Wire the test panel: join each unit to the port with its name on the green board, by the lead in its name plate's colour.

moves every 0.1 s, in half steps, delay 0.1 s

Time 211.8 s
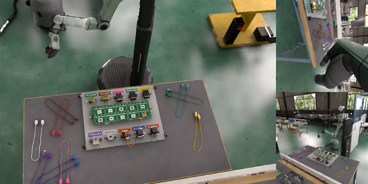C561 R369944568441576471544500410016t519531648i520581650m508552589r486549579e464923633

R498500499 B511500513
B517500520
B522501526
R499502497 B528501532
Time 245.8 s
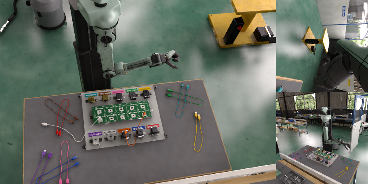C561 R608944561573567486519500598023t520527649i520586650m508552589r486548580e483929529

hold
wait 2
R506500484503508503500t500503500i500498500
R514498463507518506500t500505500i501496500
R523498434513530509500
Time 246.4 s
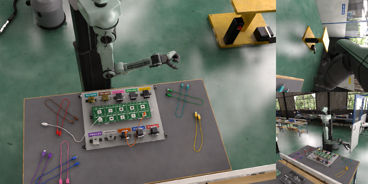C561 R608944559571568484523499597021t520528649i520585650m508552589r486548580e483929529

R529498411517540514500i500496500
R532498397520548515500t500509498i500492499m500500499r500500499
R528498390522552514500t500501500i499500500m500500501r500501500
R520498387523552511500i500500501m500500501
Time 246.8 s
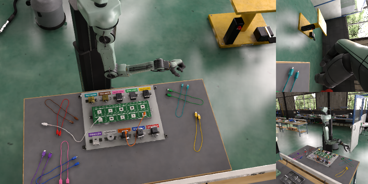C561 R614944538557578474553489584010t520536648i520578649m508552589r486548579e487929529

R515498385525552511500t500496501i500502501r500500501
R512498384524552509500
R507498382523554507500
R501500383523554507500
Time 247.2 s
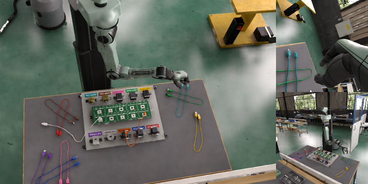C561 R617944512539588472582481554015t520532649i521581651m508552590r486548580e492928526

R494500384524554504500
R487502382523554502500
R482502380523552502500
R478500382523552502500
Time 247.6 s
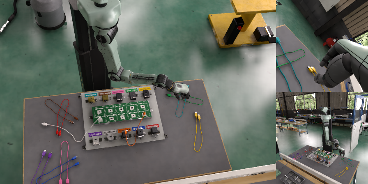C561 R614945486525594477597477513015t520532649i521581651m508552590r486548580e496927522

R472502383522554501500
R464502384522554499500
R459502387523554498500
R452502388522554496500
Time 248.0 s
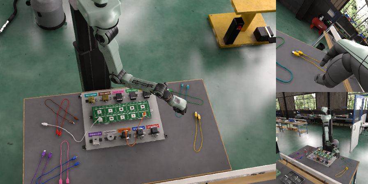C561 R607946461518598487593479469015t520532649i521581651m508552590r486548580e499926517

R447504390521554497500
R441504393521554497500
R436504395520556495500
R429504399518556496500
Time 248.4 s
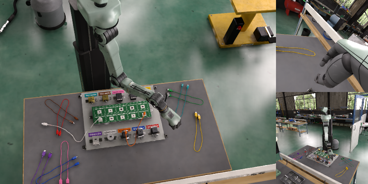C561 R595946437518598497571485431015t520532649i521581651m508552590r486548580e500925510

R423506401518554496500
R419504405517554494500
R412506411517556494500
R408506417517556494500
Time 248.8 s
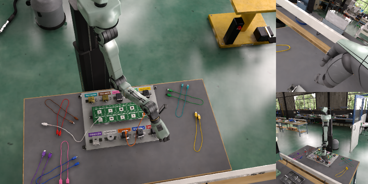C561 R578948415523597504536495407015t520532649i521581651m508552590r486548580e500924504

R404504421515556493500
R397506426515556493500
R394508432515556493500
R390506439514556496500
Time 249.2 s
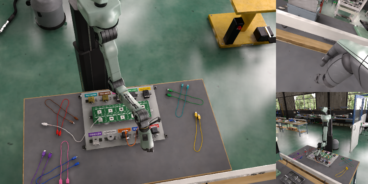C561 R556949398531595505494507400015t520532649i521581651m508552590r486548580e497922497

R388506444514556496500
R384508450513558494500
R382506455511558495500
R380506465510558498500
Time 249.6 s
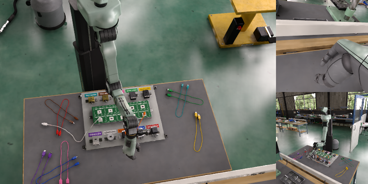C561 R531950386537593500453519414015t520532649i521581651m508552590r486548580e493921491

R377508473510558498500
R375508478510556498500
R376508485510556498500
R375508492509558500500
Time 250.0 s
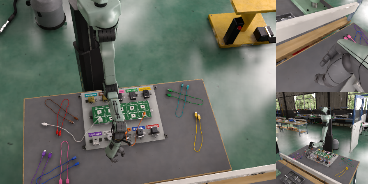C561 R504952379538592490422527443015t520532649i521581651m508552590r486548580e488919487

R375508501507558501500
R375508507507558501500
R376508513507558501500
R378510521506558504500
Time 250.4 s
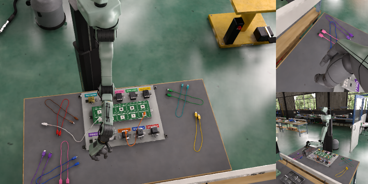C561 R476953379533592480406530484015t520532649i521581651m508552590r486548580e482918483

R379510530506558504500
R382510535507558506500
R384510540507558506500
R388512548506558508500
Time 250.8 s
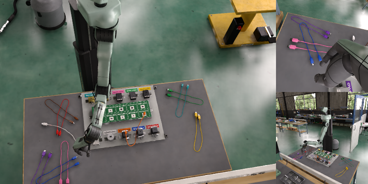C561 R452955384522594472407528522015t520532649i521581651m508552590r486548580e475917480

R397512550506554508500
R440506532504534505500
R481502511
hold
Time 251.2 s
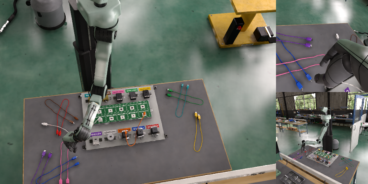C561 R430957394507595470420524556015t520532649i521581651m508552590r486548580e469916479

hold
hold
hold
R456504529503524505500
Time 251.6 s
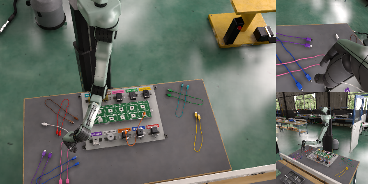C561 R430958394507595470420523556015t520532649i521581651m508552590r486548580e469916479

R414512557504550509500
R402516570505558511500
R405516575506556513500
R413518578509556514500
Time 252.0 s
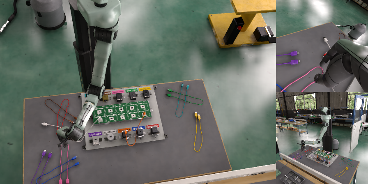C561 R412960406490596474443516581015t520532649i521581650m508552590r486548580e465915479

R419522582509556514500
R425526585508556516500
R429530588508556518500
R437534587510552517500
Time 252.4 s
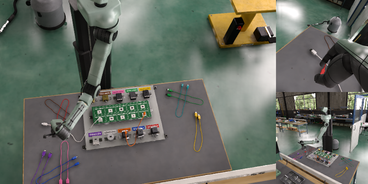C561 R393966425471595488481507598015t520532649i521581650m508552590r486548580e457914480

R447538580510546517500
R464534561509536514500
R479524541506524508500
R491510518
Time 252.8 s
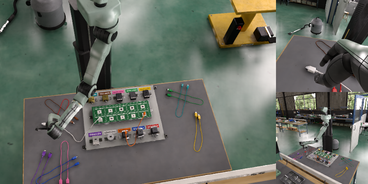C561 R383973440460591504511501599015t520532649i521581650m508552590r486548580e450912481

R497502503501502502500
hold
hold
R496506502
R491516504
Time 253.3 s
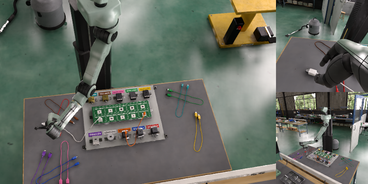C561 R382974443458591507516500599015t520532649i521581650m508552590r486548580e449912480

R484526508499498498500
R479532512499496498500
R480532509
R487526506
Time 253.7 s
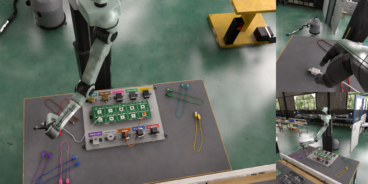C561 R378979445459591506514500599015t520532649i521581650m508552590r486548580e447911480

R495516503
R498508501
hold
R498504501
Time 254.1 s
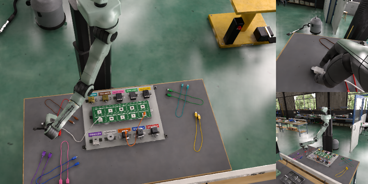C561 R376983445459591506514500599014t520533649i521581650m508552590r486548580e446910479

Rt499499500
hold
Rt500502500i500497500
Rt500505500i501493500
hold
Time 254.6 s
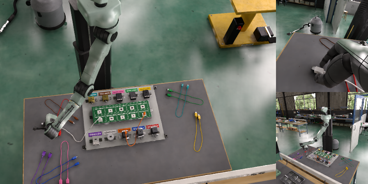C561 R376983445458591505514501599013t520533649i521579651m508552590r486548580e446910480

Rt500505500i501493500
Rt499505500i500494500
Rt499506500i500493500
Rt499502499i500497499
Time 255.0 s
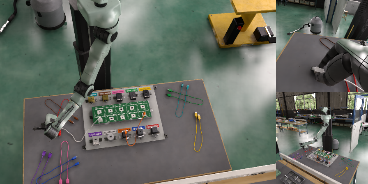C561 R376983445458591505514501599006t520536649i522572651m508552590r486548580e446910479

Rt500505498i501495498m500500498r500500498
Ri501496498m500500496r500500497
Rr500500496
Ri500497499m500500496
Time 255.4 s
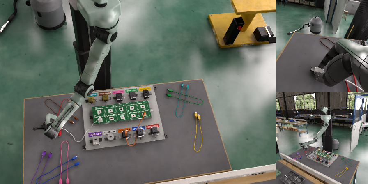C561 R376983445458591505514501599006t520536649i522570650m508552587r486548578e446910479

Rr500501497
hold
R502502504503498501500
R502502504502494504500
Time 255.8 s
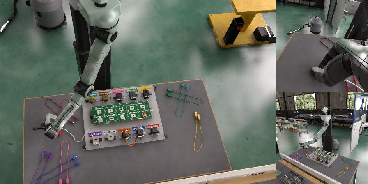C561 R376983445458591505513501599006t520536649i521570650m508553584r486549574e446910479

R503504503501490506500
R503504503501484511500
R504504505502476514500
R505504506501472517500
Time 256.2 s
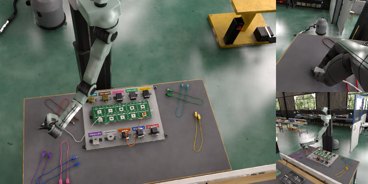C561 R376983445452588501503501600005t521537649i521570650m508553584r486549574e450913483

R505506506500470520500
R505506506499470521500
R505506506496470520500t497504499m500500499
R503504505496470520500
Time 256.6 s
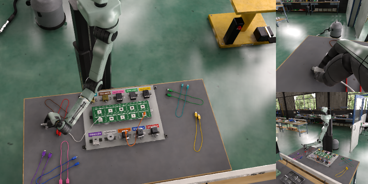C561 R376984446441580488481501598005t521537649i521570650m508553584r486549574e459921494

R503504505497472517500
R502504504497480512500
R502504504498486510500
hold
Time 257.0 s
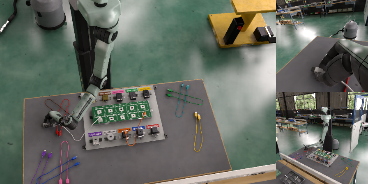C561 R376984446437574476465501594005t521537649i521570650m508553584r486549574e466925505

hold
hold
Rt498508498i502492498
Rt498513497i502487496m500500498r500500498
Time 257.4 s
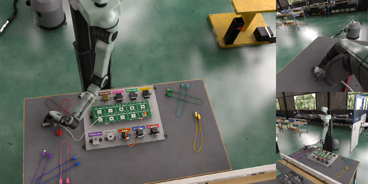C561 R376984446436572474462500593005t521537649i521570650m508553584r486549574e467926507

Rt499517495i503484494m500500496r500501497
Rr500501497
R501502502m500500496r500501497
Ri502485495m500500497r500501497
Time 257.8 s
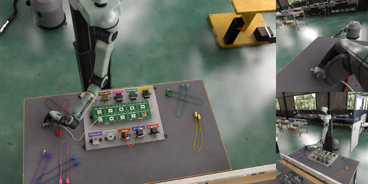C561 R376984446436572473462500593004t521538649i522569650m508553580r486550571e467926507

R501500502m500501497r500501497
R501496502
R501490502
R500468500t500511497i501488496
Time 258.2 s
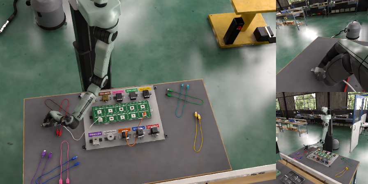C561 R376983446436572474462500593004t519539648i522570650m508554576r486551568e467926507

R500444500t501506499i501492498m500500499
R500420500
R498402501t502509498i502490497
R498392501t502511497i502489496
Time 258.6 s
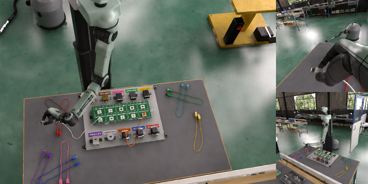C561 R376969446436572474462500592005t518537649i522570651m508554576r486551568e468926509

R500388500t502513497i502488496
R500386500t502515496i502487496
R498388501t503516495i502486495
R498392501i502484494
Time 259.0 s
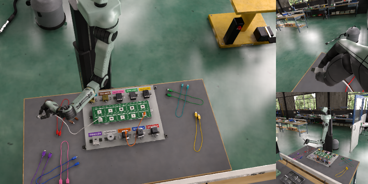C561 R377944446436572473462500592004t519538649i522570651m508554576r486551568e468926508

R499400498
R499426498
R500452500
R500478500
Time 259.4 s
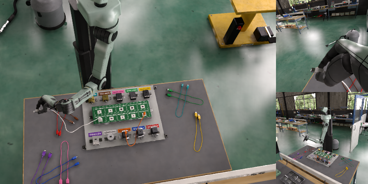C561 R376925446436572474462500593004t519538648i522569650m508554576r486551568e465924502

R500494500
Rt502511497i501490496
Rt502507498i501493498
Rt502508498i501493498
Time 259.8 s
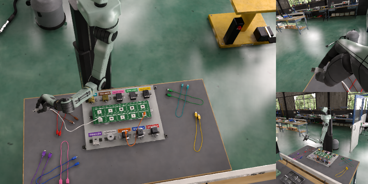C561 R376923446436572474462500593004t519538648i521570650m508554576r486551568e464924501

Rm500500501 B493500502
B482500507
B470500512
B461499516
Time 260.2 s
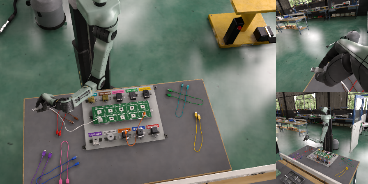C561 R375923449436572473461499592005t519538648i521570650m508554576r486551568e462924504

R496498506 B453499519
B448499520
B446499520
B448499520
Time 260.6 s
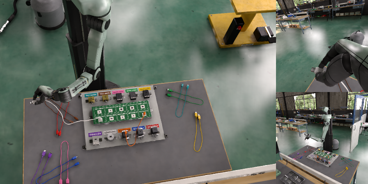C561 R369923462438572469456500590005t520538648i521570650m508554576r486551568e454924521

R500500500 B453499518
B460499515
B470499511
B482500507
